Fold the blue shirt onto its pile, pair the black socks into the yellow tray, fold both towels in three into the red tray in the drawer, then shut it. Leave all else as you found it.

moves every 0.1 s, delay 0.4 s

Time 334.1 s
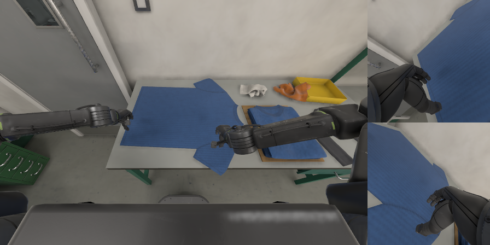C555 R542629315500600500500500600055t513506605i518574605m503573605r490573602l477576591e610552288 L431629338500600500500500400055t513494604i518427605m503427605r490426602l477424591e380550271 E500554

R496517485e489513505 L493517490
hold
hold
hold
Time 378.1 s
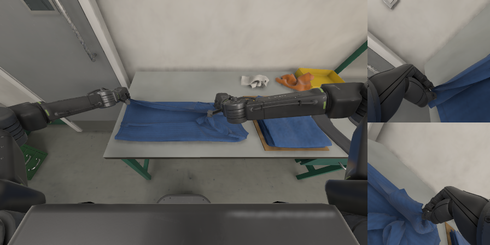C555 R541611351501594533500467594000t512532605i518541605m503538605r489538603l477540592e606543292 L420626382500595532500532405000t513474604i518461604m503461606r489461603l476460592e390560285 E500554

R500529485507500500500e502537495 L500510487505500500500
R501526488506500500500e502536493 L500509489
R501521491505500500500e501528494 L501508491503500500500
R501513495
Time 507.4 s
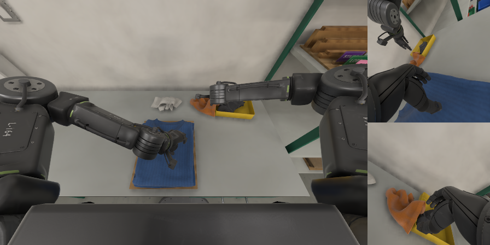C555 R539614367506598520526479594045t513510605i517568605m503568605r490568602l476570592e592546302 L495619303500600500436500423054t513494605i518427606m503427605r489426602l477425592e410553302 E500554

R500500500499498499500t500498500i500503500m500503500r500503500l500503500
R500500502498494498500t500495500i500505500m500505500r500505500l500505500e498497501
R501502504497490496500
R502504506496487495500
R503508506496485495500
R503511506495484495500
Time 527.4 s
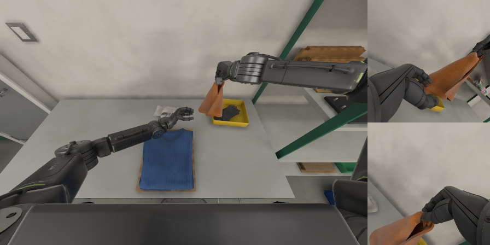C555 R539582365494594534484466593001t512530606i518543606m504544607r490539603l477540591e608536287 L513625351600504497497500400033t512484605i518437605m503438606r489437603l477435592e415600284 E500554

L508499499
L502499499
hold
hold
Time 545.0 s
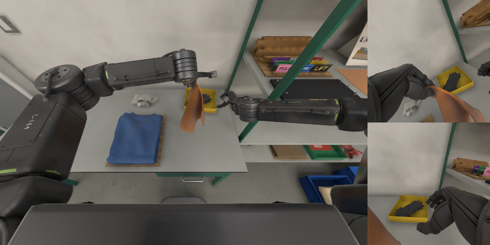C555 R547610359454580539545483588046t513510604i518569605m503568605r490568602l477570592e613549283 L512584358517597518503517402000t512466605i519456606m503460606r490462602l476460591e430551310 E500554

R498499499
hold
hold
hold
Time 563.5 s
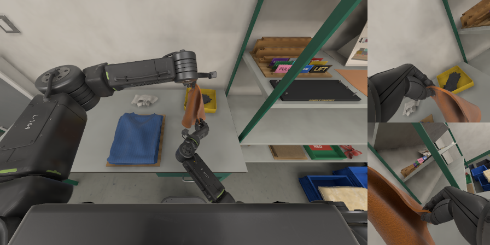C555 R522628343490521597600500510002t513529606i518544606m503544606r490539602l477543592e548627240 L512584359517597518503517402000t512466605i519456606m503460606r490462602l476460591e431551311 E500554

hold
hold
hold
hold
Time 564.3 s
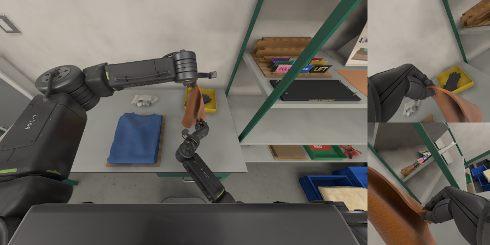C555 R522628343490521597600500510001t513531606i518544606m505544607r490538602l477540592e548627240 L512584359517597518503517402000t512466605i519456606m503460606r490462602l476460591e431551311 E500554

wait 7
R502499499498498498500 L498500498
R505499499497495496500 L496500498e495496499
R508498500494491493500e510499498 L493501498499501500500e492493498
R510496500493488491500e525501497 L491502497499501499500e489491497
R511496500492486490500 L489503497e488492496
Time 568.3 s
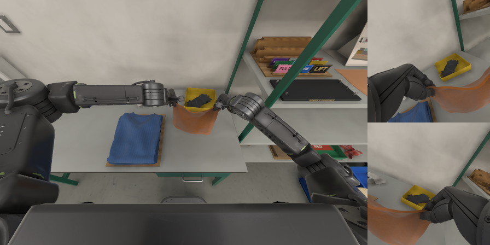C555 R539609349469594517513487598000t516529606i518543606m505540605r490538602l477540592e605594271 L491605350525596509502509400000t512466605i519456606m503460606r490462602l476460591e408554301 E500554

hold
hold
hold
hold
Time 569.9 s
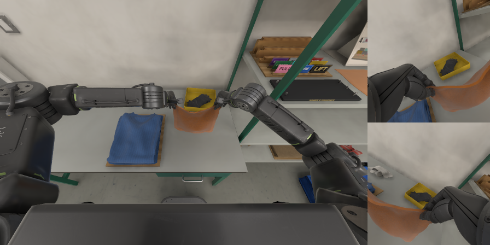C555 R539607349474596509503492600000t516529606i518542606m505540605r490538602l477540592e607589275 L491607349525596508502508400000t512466605i519456606m503460606r490462602l476460591e407555301 E500554

R502517521508502500500e489515499 L497517521508498500500
R501523510509502500500 L497523511509498500500
R500528502509503500500 L498528502509497500500
R500533496509503499500 L499532496510497500500
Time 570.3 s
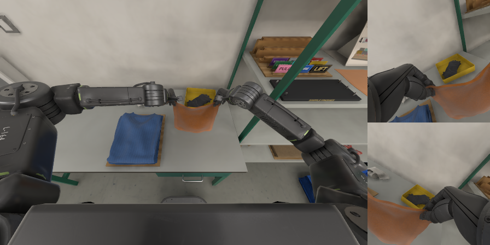C555 R540609357474596513504487599000t516529606i518543606m505540605r490538602l477540592e606587278 L490609357525596513503513401000t512466605i519456606m503460606r490462602l476460591e409556301 E500554

R500534492509502500500 L500533492509498500500
R500531487508502500500 L501531488508498499500e503525495
R499527482506501500500 L500527482506499499500
R499523475505501500500 L500523475505499500500
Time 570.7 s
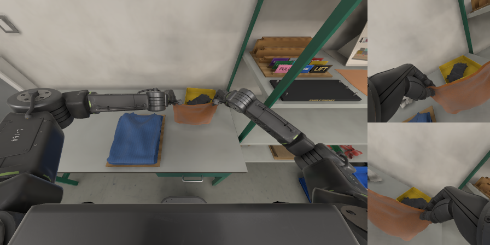C555 R541616362475594523506478597000t516529606i518543606m505540605r490538602l477540592e603593275 L489616362525594522505522403000t512466605i519456606m503460606r490462602l476460591e411562301 E500554

R499521470504501500500 L500521470504499500500
R500520467504501500500 L500520466504499500500
R500519466503501500500 L500520465503499500500e498518492
R500520467502501500500e505507475 L499520467502499500500
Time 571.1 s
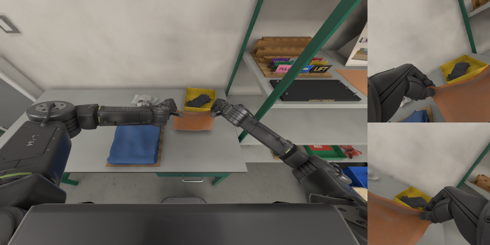C555 R541626360475592531509470595000t516529606i518543606m505540605r490538602l477540592e603599268 L489626360524592531507530405000t512466605i519456606m503460606r490462602l476460591e411571300 E500554

R499521469 L499521470
R500521471 L500522471
R499522471 L500522471
R500522471 L500521471
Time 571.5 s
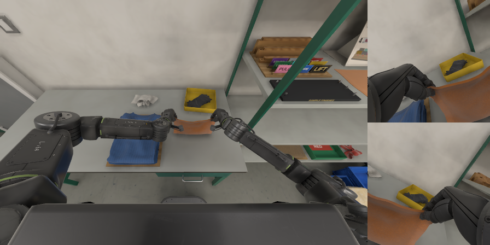C555 R541634350476590536510465593000t516529606i518543606m505540605r490538602l477540592e604603259 L489634350524590536508535407000t512466605i519456606m503460606r490462602l476460591e410578297 E500554

R500522471 L500521471e502516492
R500521471 L500521471e502516491
R499521471 L500521471e501519487
R499520471 L500521471e499523482
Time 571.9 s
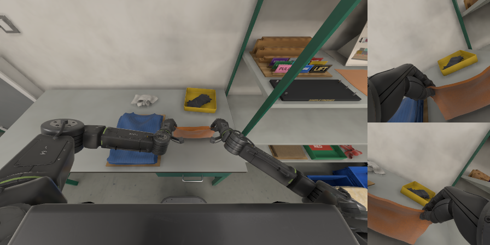C555 R541641340476590537510464593000t516529606i518543606m505540605r490538602l477540592e605605251 L489641340524590537509536407000t512466605i519456606m503460606r490462602l476460591e410583294 E500554

R499520471 L500520471499500500500e497525478
R500519470498499500500 L499520470498501500500e496524476
R500519470496499500500 L499519470496501500500e495522475
R500518470494498499500 L499519470495502500500e494520474
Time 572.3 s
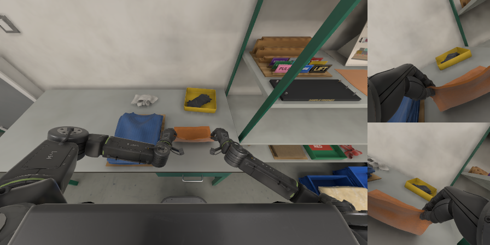C555 R541649331476590537510464593000t516529606i518543606m505540605r490538602l477540592e605607243 L489648331524590537509536407000t512466605i519456606m503460606r490462602l476460591e411589291 E500554

R500518470494498500500 L499518470494502500500e495519474
R500517469494498500500 L500517469494502500500e495518473
R500516468494498500500 L500515468494502500500e495517473
R500514468492498500500 L500514468493502500500e495515473
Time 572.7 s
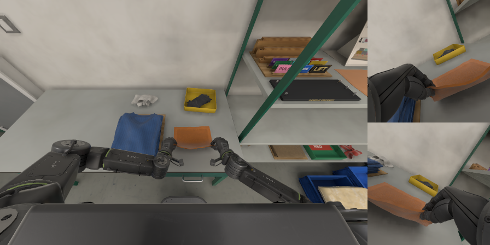C555 R541655321476590536510466593000t516529606i518543606m505540605r490538602l477540592e606607236 L489655321524591535508534406000t512466605i519456606m503460606r490462602l476460591e410597283 E500554

R500512469491498500500 L499512469492502500500e494512475
R499509473492498500500 L499510473492502500500e495509479
R500507478493498499500 L500507478493502500500e496506484
R500504486 L500504486
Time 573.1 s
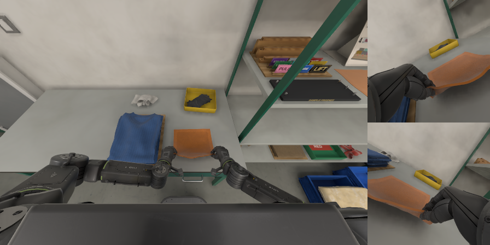C555 R541661311475593529508473596000t516529606i518543606m505540605r490538602l477540592e607605231 L489661311525593528506527404000t512466605i519456606m503460606r490462602l476460591e408603274 E500554

hold
hold
hold
hold
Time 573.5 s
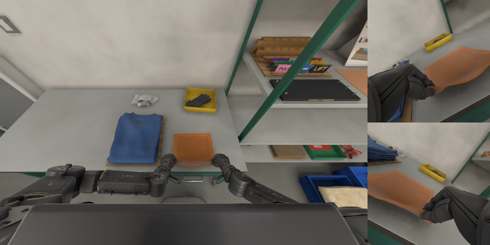C555 R541665301475595519506481598000t516529606i518543606m505540605r490538602l477540592e609603229 L489665301525595519504518402000t512466605i519456606m503460606r490462602l476460591e406607267 E500554

hold
hold
L499500500
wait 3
R500497504498500499500 L500497504498500501500
R500494509495499497500 L500494509495501503500
R500492516492498494500 L501491516492502506500
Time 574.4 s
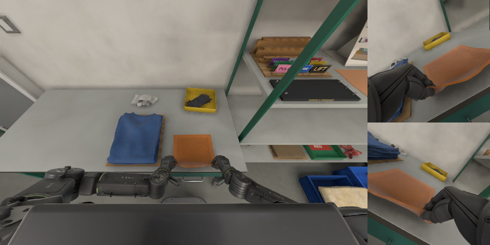C555 R541666300475595517505483598000t516529606i518543606m505540605r490538602l477540592e609602229 L489666300525595517503517401000t512466605i519456606m503460606r490462602l476460591e406607266 E500554

R500492521489497492500 L501492521489503508500
R500495525486497494500 L501495525486503506500
R500498527484497496500 L500498528485503503500
R500501528484497499500 L500501529484503501500
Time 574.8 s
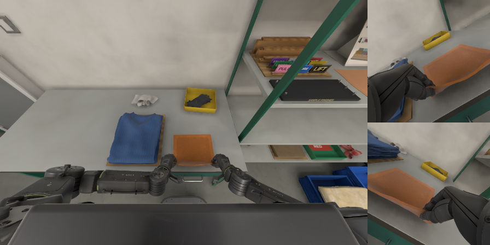C555 R541665301476596515505485599000t516529606i518543606m505540605r490538602l477540592e610603231 L489665301524596515503515401000t512466605i519456606m503460606r490462602l476460591e406607267 E500554

R499504528484497500500 L500503529484503500500t506464480e506484525
R499506527484497500500 L500505527484503500500
R499508526485497500500 L500508526485502500500
R499511524486497500500e487501534 L500512524486502500500
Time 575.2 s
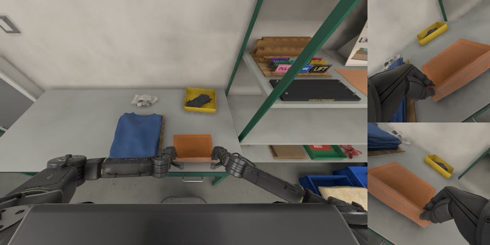C555 R541664309483599498501502600000t516529606i518542606m505540605r490538602l477540592e609603242 L489664310517598498499498400000t512466605i519456606m503460606r490462602l476460591e408603274 E500554

R500514523487497500500 L499514522487502500500
R500514518489498500500 L499514518489502500500
R500512514491499500500 L499512514491502500500
R500507507 L500507508
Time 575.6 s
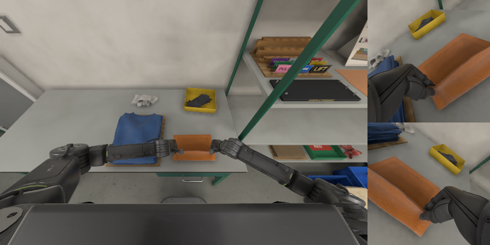C555 R541666317483597482498518598000t516529606i518542606m505539605r490538602l477540592e606604253 L489666317516597481496482402000t512465605i519456606m503460606r490462602l476460591e410599282 E500554

hold
hold
R500500499
hold
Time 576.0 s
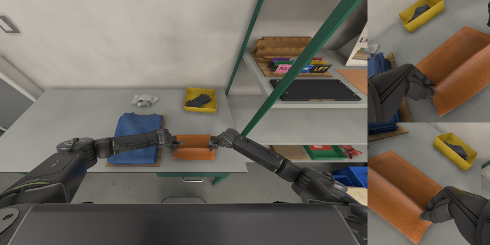C555 R541670323484593468495532595000t516529606i518542605m505539605r490538602l477540592e601604262 L489670323516593467494468406000t512465605i519456606m503460607r490462602l476460591e414597286 E500554

hold
R500501502 L500501496
R500502505 L500502494
R500502507 L500503491
R500502507 L499503491
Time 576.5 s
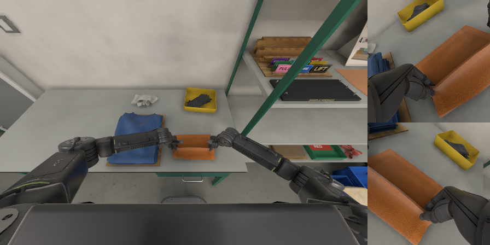C555 R541671324484593466495534594000t516529606i518542605m505539605r490538602l477540592e600604263 L489671325515593466493466406000t512465605i519456606m503460607r490462602l476460591e415597287 E500554

R499501505
hold
hold
hold
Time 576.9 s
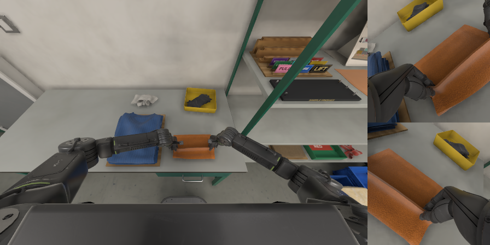C555 R541672326484593466495534594000t516529606i518542605m505539605r490538602l477540592e600605264 L489672323515593466493466406000t512465605i519456606m503460607r490462602l476460591e415598286 E500554

L500500499
R500500499t502538480i497481491m500493496r499501501l499501500 Lt505467482i496520491m501510494r500499500l500499501
Rt499522490i499496497m499504499r499508501l498508501 Lt503483492i498505498m500499498r499491501l498492502
Rt497499497i500513501m499518501r498523503l498518501 Lt501508499i499489500m500483501r499483501l499481501
Rt497487498i500520500m499522501r499525501l500523500 Lt501520500i499482500m499480500r499478501l501476500
Rt497482499i499518500m501516500r500518500 Lt500523499i499482498m500483499r500485500l502482499
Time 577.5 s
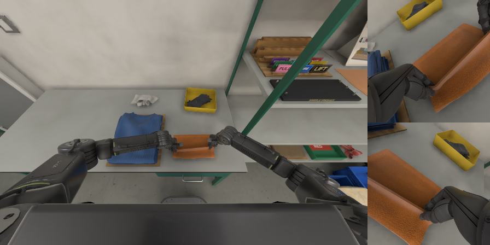C555 R541673327484593466495534594000t516529606i518542605m505539605r490538602l477540592e599605265 L489673322515593466493466406000t512465605i519456606m503460607r490462602l476460591e415598286 E500554

Rt499485500i499514499m501511500r502508498 Lt500517500i499487498m500488498r501493499
Rt500494500i500505499m501505500l501504499 Lt500506500i499495499m500494499r501494499l501497499
Lm500497500
Lt500499500i500501500
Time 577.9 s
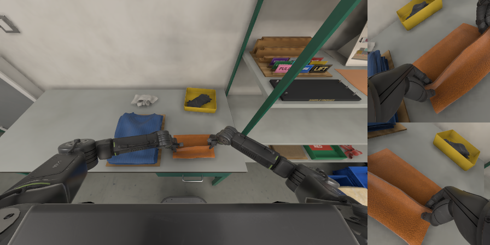C555 R541673327484593466495534594011t514529604i518552606m503553605r488556604l475555593e599605265 L489673322515593465493466406010t513470604i518448607m503447607r489447603l475444593e415598286 E500554

hold
hold
hold
R500499500503500500500 L500499499503499500500
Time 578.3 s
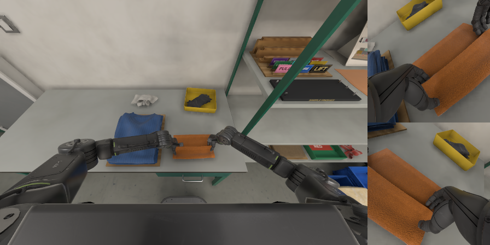C555 R541673327484593466495534594037t513514604i518564605m503564605r490564603l477565592e599605265 L489673322515593465493466406038t513486605i517436605m503436605r490437603l477435592e415598286 E500554

R500498501507501499500 L500498499507499500500
R500497502512502499500 L499497501512498501500e498503495
R500496503516503498500 L499497503516497502500
R499496505518503498500 L500497506518497502500
R499496508519503498500 L500497508519497502500
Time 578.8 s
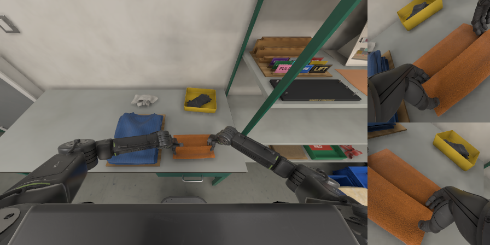C555 R541673327484593467495532595036t513514604i518564605m503564605r490564602l477566591e599605265 L489673322516593467494468406036t513485604i518436605m503436605r490436602l477434592e415598286 E500554

R498496511516502497500 L501497513516498502500
R499498513513501497500 L501497518513498503500
R499498516510501496500 L501498523510499503500
R499499518508501496500 L501498527508499504500e512499510
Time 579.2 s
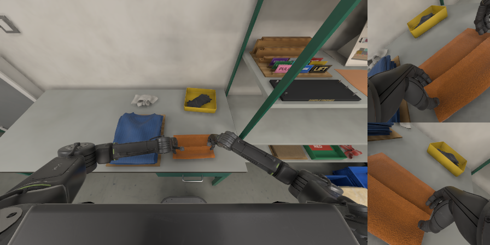C555 R541672330485598485498515599036t513514604i518564605m503564605r490564602l477566591e600606261 L489672324514598484497485401036t513485604i518437605m503436605r490436602l477434592e414600284 E500554

R498497519506501496500 L501497527506499504500e512496512
R498494519 L501494526503499504500
R498489519500500497500 L501489524500500503500
R498484518498500497500 L501484522498500503500
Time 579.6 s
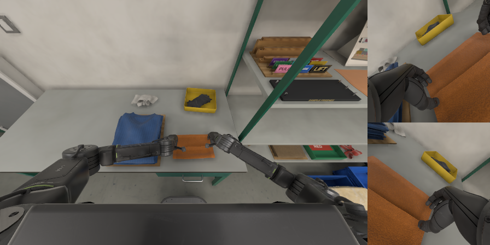C555 R541671335489599500500500600036t513514604i518564605m503564605r490564602l477566591e598609259 L489671331511599499499499400036t513485604i518437605m503436605r490436602l477434592e416602283 E500554

R498483515497500497500 L501483518497500502500
R498484511 L501484513498500502500
R499489506
R499494502499500499500 L501494502
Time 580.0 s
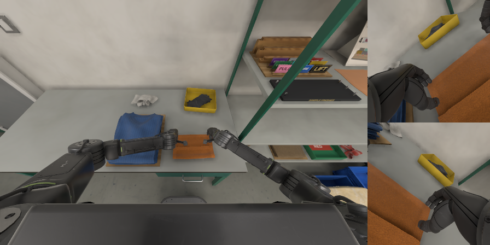C555 R541669342492600503501497600036t513514604i518564605m503564605r490564602l477566591e595610262 L490669340507600502500502400036t513485604i518437605m503436605r490436602l477434592e420601287 E500554

hold
hold
hold
R500503500 L500502500
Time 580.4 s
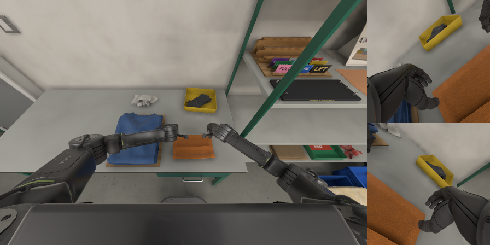C555 R541665345495600501501500600036t513514604i518564605m503564605r490564602l477566591e594608266 L490665344505600500499500400036t513485604i518437605m503436605r490436602l477434592e421598290 E500554

R499506501500500499500 L500506501500500501500
R499511502500500498500 L501511502500500502500
R499514502500500497500e492502506 L501515503500500503500
R499517502500500497500 L501517503500500504500
R499518501501500497500 L501517502
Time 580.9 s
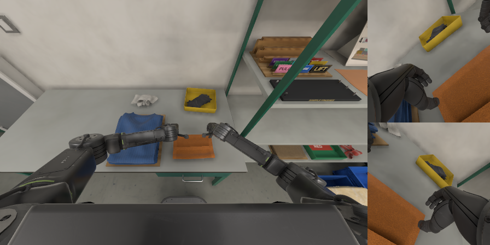C555 R541665346495600500501500600036t513514604i518564605m503564605r490564602l477566591e593608267 L490665344505600500499500400036t513485604i518437605m503436605r490436602l477434592e422598290 E500554

R499518500 L500518500500500502500
R499517499 L500517499
R499515499500500499500 L500515499e508503500
R500512499 L500512499
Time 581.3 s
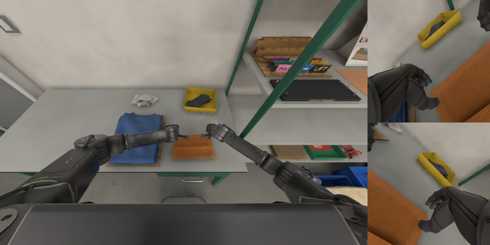C555 R540669347498600500501500600036t513514604i518564605m503564605r490564602l477566591e591609268 L490669346502600500499500400036t513485604i518437605m503436605r490436602l477434592e425599290 E500554

R500507499
Rt500501500
hold
hold
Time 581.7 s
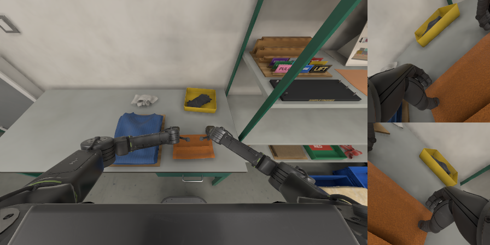C555 R540675347500600500501500600036t513514604i518564605m503564605r490564602l477566591e588611268 L491675346500600500499500400036t513485604i518437605m503436605r490436602l477434592e428601290 E500554

Rt500503500i500498500m500497500r500497500l500496500 Lt500498501i500502501m500503500r500503500l500503500
Rt500505500i500496500m500495500r500494500l500494500 Lt500495500i500504500m500505500r500506500l500505500
Rl500494500 Li500505500m500505500l500505500
Ri500497500m500495500r500494500l500494500 Lt500495500i500506500m500505500r500506500l500505500
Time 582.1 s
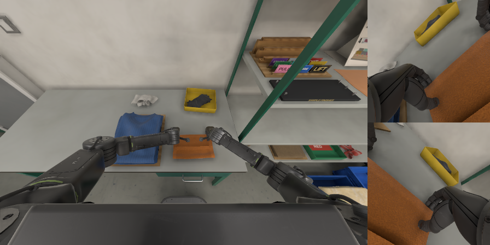C555 R540677347500600500501500600036t513515604i518564605m503564605r490564602l477566591e588611269 L491677346500600500499500400036t512485604i518437605m503436605r490436602l477434592e429601291 E500554

Ri500496500m500495500r500494500l500495500 Li500505500m500505500r500506500l500505500
Rt500505500m500495500r500494500l500495500 Lt501495500i500505500m500505500r500506500l500505500
Ri500497500m500495500r500494500l500495500 Lt501494500i500506500m500505500r500506500l500505500
Ri500497500m500495500r500494500l500495500 L499503500t501493500i500505500m500506500r500506500l500505500
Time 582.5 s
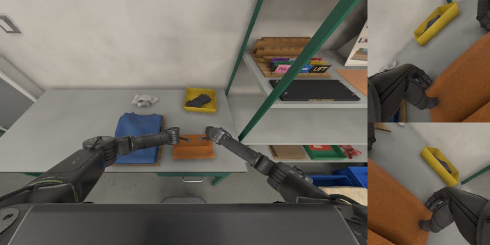C555 R540677348500600500501500600031t513516604i518560605m503559605r490559602l477560591e587611269 L491677347500600499499499400031t512484605i518440605m503441605r490441602l477439592e429601291 E500554

Rt500501500i500497500m500495500r500494500l500495500 Lt501498500i500506500m500506500r500506500l500505500
Ri500497501m500495500r500494500l500495500 Li500506500m500506500r500506500l500505500
Ri500497501m500495500r500494500l500495500 Li500506500m500506500r500506500l500505500
Ri500496500m500495500r500494499l500495500 Li500507500m500506500r500506499l500505500
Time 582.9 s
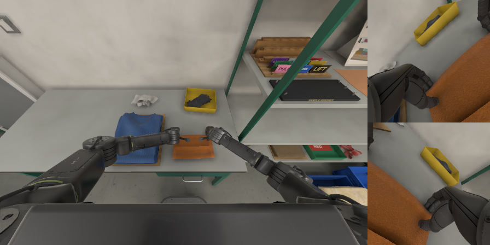C555 R540677348500600500501500600026t513516605i518557605m503554605r490552603l477553592e587611269 L491677347500600499499499400025t512484605i518446606m503446605r490448603l477445592e429601291 E500554

Ri500494500m500495500r500494499l500495500 Li500507499m500506499r500506499l500505500
Ri500493500m500494500r500494500l500495500 Li500508498m500506499r500506500l500505500
Ri500494500m500494500l500495500 Li500508498m500506500r500504500l500505500
Ri500493500m500494500r500498500l500496500 Lt501481496i499507497m501502498l501505500
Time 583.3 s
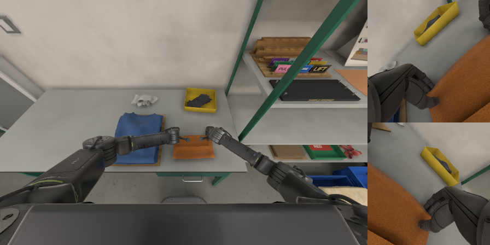C555 R540677348500600500501500600023t512515605i518553606m503548605r490545603l477547592e587611269 L491677347500600499499499400019t512484605i518452606m503454606r489455603l476451592e429601291 E500554

Ri500493499 Lt503468491i498512495m501505497
Ri500493499 Lt505458483i498516491m501508495
Rt500507499i500498499m500498499
Rt501520496i499493497m501496497 Li497514492m501509496
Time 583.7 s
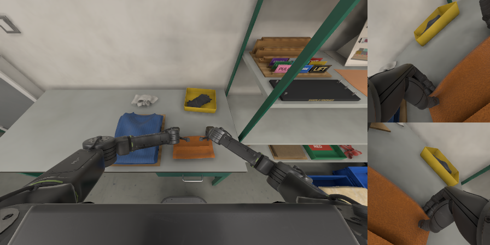C555 R540677348500600500501500600016t512515605i518546606m503541606r490538603l477542592e587611269 L491677347500600499499499400011t512484605i518460605m503461605r489462602l476457592e429601291 E500554

Rt503532491i498488495m501493496 Lt505465484i497516491m500510495
Rt504537485i498484492m501492495
Lt505464483m502510495
Rt505535484i498484491
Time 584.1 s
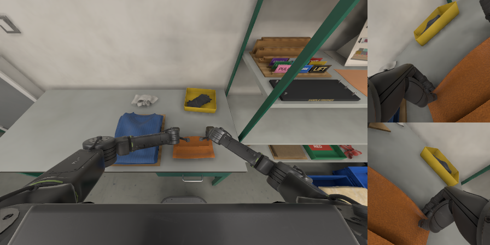C555 R540677348500600500501500600010t513516604i518540605m503538605r490538602l477540592e587611269 L491677346500600499499499400001t512476604i517463604m504461605r489462602l477460592e429601291 E500554

Ri498484491
hold
Rm501490494 Lt505463483
Rt505535484
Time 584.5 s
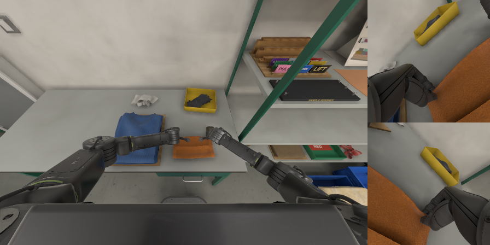C555 R540677348500600500501500600002t512523604i517537604m503538605r490538602l477540592e587611269 L491677347500600499499499400001t512476604i518462604m504461605r489462602l477460592e429601291 E500554

hold
hold
Lt505463482
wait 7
R501498499502500500500 L499498500502500500500
R501493498503500500500 L499494498504500500500
R500487496506500500500 L499488496506500500500
R500482493508500500500 L499482492508500500500
R500480489509500500500 L499480489509500500500
R500481486510500500500 L500481486510500500500
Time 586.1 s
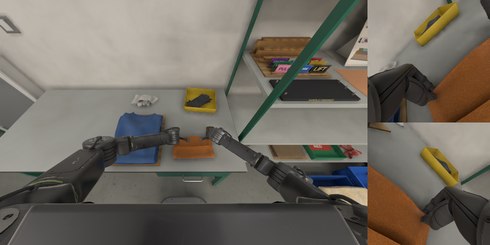C555 R540676347500600501501499600001t512524604i517538604m504539606r490539602l477540592e587611269 L491676346500600500499500400001t512475605i518462604m503461606r489462602l477460592e429601291 E500554

R500482484511500500500i497483490 L500483484511500500500
R499484482512500500500 L500485482512500500500
R500488479512500500500 L500488480512500500500e491504491
R500491478512500500500 L500491478512500500500
